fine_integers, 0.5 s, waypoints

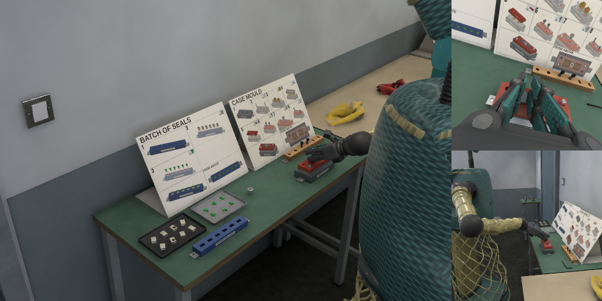R 674 -98 94, 79 29 -54, 35 -94 0, 12. Base. Camera -655 904 1058, 78 -37 -50, -43 -90 0
67385,-9838,9350,-25755,-4665,-14074,1187,0,0,0

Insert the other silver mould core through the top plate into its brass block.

67471,-9657,8950,-25736,-4705,-14172,2405,2,0,4
